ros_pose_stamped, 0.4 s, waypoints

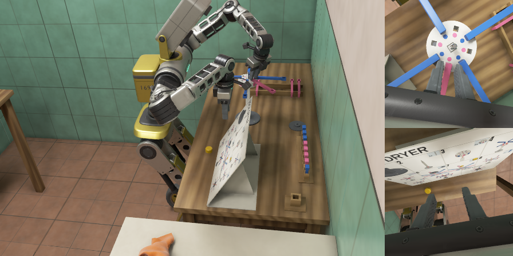R 305 -276 317, 0 0 -100, -3 -100 0, 46. L 400 120 263, -23 24 -94, 73 68 0, 20. Base. Camera 437 -1565 1165, -17 80 -58, 99 15 -8
right_pose: {position: {x: 0.3048, y: -0.2762, z: 0.3169}, orientation: {x: -1.000, y: 0.014, z: 0.000, w: 0.002}}
right_gripper: {position: 0.0462}
left_pose: {position: {x: 0.4002, y: 0.1197, z: 0.2628}, orientation: {x: -0.393, y: -0.904, z: -0.066, w: 0.155}}
left_gripper: {position: 0.0199}
base: {forward: 0.0000, left: 0.0000, turn_left: 0.000}

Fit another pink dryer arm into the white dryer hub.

right_pose: {position: {x: 0.3045, y: -0.2761, z: 0.3170}, orientation: {x: -1.000, y: 0.014, z: -0.001, w: 0.003}}
left_pose: {position: {x: 0.4013, y: 0.1805, z: 0.3065}, orientation: {x: -0.250, y: -0.955, z: -0.041, w: 0.156}}
base: {forward: -0.0002, left: -0.0001, turn_left: 0.000}
